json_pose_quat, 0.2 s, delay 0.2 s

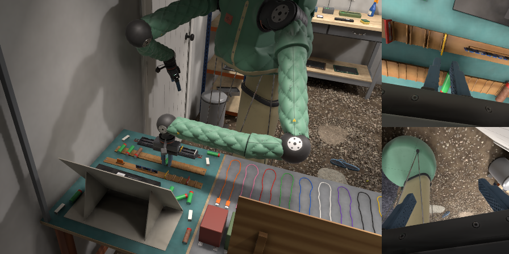R 227 -394 86, -29 0 -96, -18 -98 6, 110. L 623 211 62, 0 0 -100, 63 -77 0, 18. Base. Camera 1152 1152 1004, -47 -68 -57, -84 53 6
{"right": {"position": [0.227, -0.394, 0.086], "rotation": [0.014, 0.985, -0.096, -0.144], "gripper": 0.110}, "left": {"position": [0.623, 0.211, 0.062], "rotation": [0.001, -0.942, -0.337, 0.001], "gripper": 0.018}, "base": [0.000, 0.000, 0.000]}

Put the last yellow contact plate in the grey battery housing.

{"left": {"position": [0.635, 0.233, 0.062], "rotation": [0.002, -0.942, -0.337, 0.000]}, "base": [0.000, 0.000, 0.001]}
